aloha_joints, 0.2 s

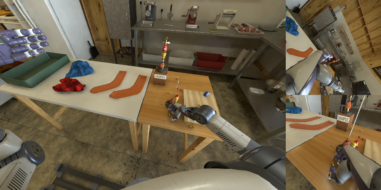R joints -22 49 3 125 42 -48 49, 434 -286 810, 12 49 -87, 97 -25 0, 11, tips 17 29 107, 18 65 108, 6 44 75, -10 40 66, -21 39 60. L joints 48 21 17 119 83 -92 93, 479 182 1299, -4 -100 7, -98 6 20, 96, tips 15 12 123, 21 -106 124, 4 -106 125, -13 -107 122, -28 -104 102. Torso joints 675. Camera 127 -22 1386, 66 -19 -73, -27 -96 0
[0.841, 0.366, 0.296, 2.085, 1.440, -1.602, 1.618, 1.00, 0.015, 0.012, 0.123, 0.021, -0.106, 0.124, 0.004, -0.106, 0.125, -0.013, -0.107, 0.122, -0.028, -0.104, 0.102, -0.376, 0.848, 0.057, 2.175, 0.736, -0.846, 0.859, 0.11, 0.017, 0.029, 0.107, 0.018, 0.065, 0.108, 0.006, 0.044, 0.075, -0.010, 0.040, 0.066, -0.021, 0.039, 0.060, 0.675]

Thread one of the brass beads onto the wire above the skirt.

[0.841, 0.366, 0.296, 2.086, 1.440, -1.602, 1.619, 1.00, 0.015, 0.012, 0.123, 0.021, -0.106, 0.124, 0.004, -0.106, 0.125, -0.013, -0.107, 0.122, -0.028, -0.104, 0.102, -0.360, 0.827, 0.024, 2.151, 0.714, -0.837, 0.852, 0.11, 0.017, 0.029, 0.107, 0.018, 0.065, 0.108, 0.006, 0.043, 0.074, -0.010, 0.040, 0.066, -0.021, 0.039, 0.059, 0.675]
